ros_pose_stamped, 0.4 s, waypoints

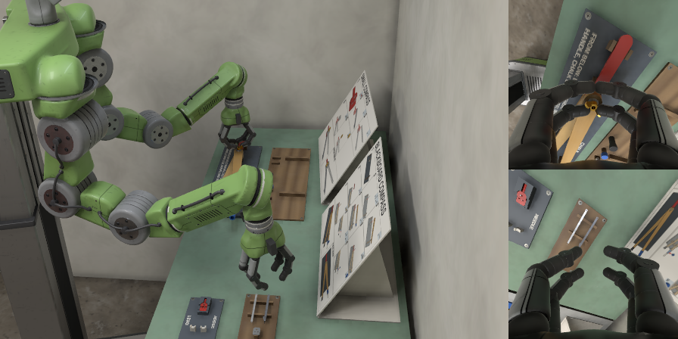R 466 -365 123, 12 7 -99, 94 31 14, 29, tips 18 -23 147, 18 22 147, -18 22 147, -18 -23 147. L 495 396 48, 0 -1 -100, 99 15 0, 0, tips 18 9 130, 18 -4 130, -18 -11 130, -18 13 131. Base. Camera 292 -1435 1035, 12 85 -51, 99 -16 -4
right_pose: {position: {x: 0.4661, y: -0.3651, z: 0.1233}, orientation: {x: 0.582, y: 0.810, z: 0.064, w: 0.030}}
right_gripper: {position: 0.0290}
right_thumb: {thumb_x: 0.0184, thumb_y: -0.0225, thumb_z: 0.1467}
right_index: {index_x: 0.0184, index_y: 0.0225, index_z: 0.1466}
right_middle: {middle_x: -0.0184, middle_y: 0.0225, middle_z: 0.1466}
right_ring: {ring_x: -0.0184, ring_y: -0.0226, ring_z: 0.1466}
left_pose: {position: {x: 0.4946, y: 0.3957, z: 0.0484}, orientation: {x: 0.654, y: 0.757, z: -0.001, w: 0.004}}
left_gripper: {position: 0.0000}
left_thumb: {thumb_x: 0.0182, thumb_y: 0.0086, thumb_z: 0.1304}
left_index: {index_x: 0.0184, index_y: -0.0044, index_z: 0.1300}
left_middle: {middle_x: -0.0184, middle_y: -0.0113, middle_z: 0.1303}
left_ring: {ring_x: -0.0184, ring_y: 0.0131, ring_z: 0.1308}
base: {forward: 0.0000, left: 0.0000, turn_left: 0.000}

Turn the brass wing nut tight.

right_pose: {position: {x: 0.4668, y: -0.3656, z: 0.1224}, orientation: {x: 0.579, y: 0.812, z: 0.065, w: 0.030}}
right_gripper: {position: 0.0288}
right_thumb: {thumb_x: 0.0184, thumb_y: -0.0222, thumb_z: 0.1461}
right_index: {index_x: 0.0184, index_y: 0.0230, index_z: 0.1469}
right_middle: {middle_x: -0.0184, middle_y: 0.0230, middle_z: 0.1469}
right_ring: {ring_x: -0.0184, ring_y: -0.0231, ring_z: 0.1469}
left_pose: {position: {x: 0.5054, y: 0.3939, z: 0.0474}, orientation: {x: 0.856, y: 0.517, z: -0.001, w: 0.004}}
left_thumb: {thumb_x: 0.0182, thumb_y: 0.0063, thumb_z: 0.1293}
left_index: {index_x: 0.0184, index_y: -0.0021, index_z: 0.1285}
left_middle: {middle_x: -0.0184, middle_y: -0.0084, middle_z: 0.1288}
left_ring: {ring_x: -0.0184, ring_y: 0.0098, ring_z: 0.1289}
base: {forward: 0.0000, left: 0.0001, turn_left: 0.000}
